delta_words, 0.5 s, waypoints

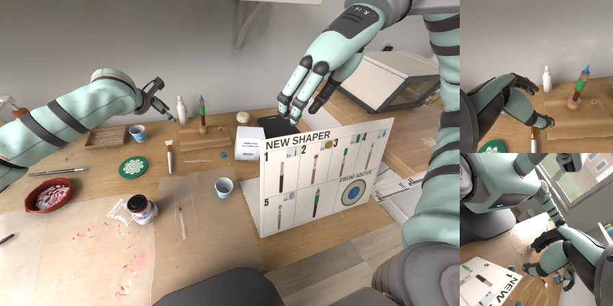R 117 126 189, 0 100 0, -87 0 -49, 33, tips 13 16 104, 20 62 105, 5 62 105. L -181 330 431, 52 81 26, 56 -9 -83, 60, tips 13 -4 105, 18 -75 105, 4 -77 105. Base. Camera 502, 6 77 63, 100 -7 0

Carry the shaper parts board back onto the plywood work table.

R right 0 tipaway 0 close 1t500500500i500500500m500500500 L left 43 up 40 near 54 tipnear 1 close 1t500500500i500500500m500502500 B500500500
